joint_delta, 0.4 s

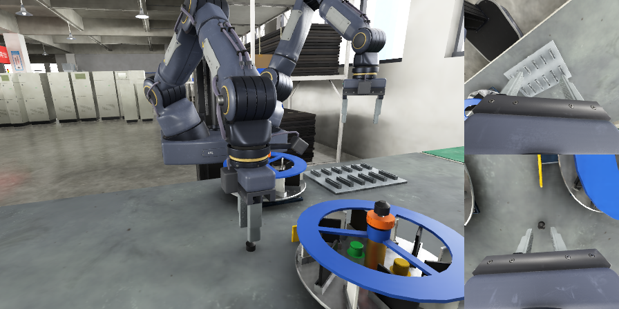R joints -28 69 -36 65 16 57 92, 601 -96 46, 0 0 -100, 100 1 0, 36. L joints 25 5 2 117 -24 52 -47, 332 367 172, 0 0 -100, 62 78 0, 77. Torso joints 525. Base. Camera 976 -228 296, -92 26 -28, 28 96 -3

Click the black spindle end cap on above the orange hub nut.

R502506502500502493501500 L500500500500500500500500
